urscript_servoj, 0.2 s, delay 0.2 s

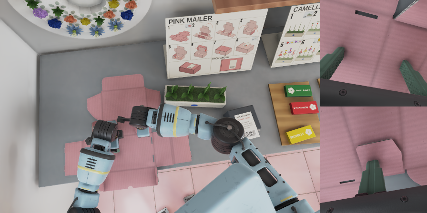R joints 92 4 -88 58 72 -80 -17, 562 -17 21, 0 0 -100, 95 -31 0, 0. L joints 75 12 -54 67 45 -95 -69, 572 116 15, 0 0 -100, 95 -33 0, 100. Torso joints 435. Base. Camera 369 -1 1015, 24 -12 -96, -43 -90 0
servoj([1.6125, 0.0723, -1.5274, 1.0102, 1.2504, -1.3948, -0.2928]) # right
rq_move(255) # right
servoj([1.3051, 0.2109, -0.9414, 1.1621, 0.7910, -1.6549, -1.2028]) # left
rq_move(23) # left
set_torso([0.435])
set_base([0.000, 0.000, 0.0000])

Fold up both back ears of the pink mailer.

servoj([1.6062, 0.0644, -1.5313, 0.9901, 1.2472, -1.3858, -0.3011]) # right
rq_move(254) # right
servoj([1.3716, 0.2404, -0.9006, 1.2234, 0.8413, -1.7611, -1.2054]) # left
rq_move(161) # left
set_base([0.000, 0.000, 0.0002])
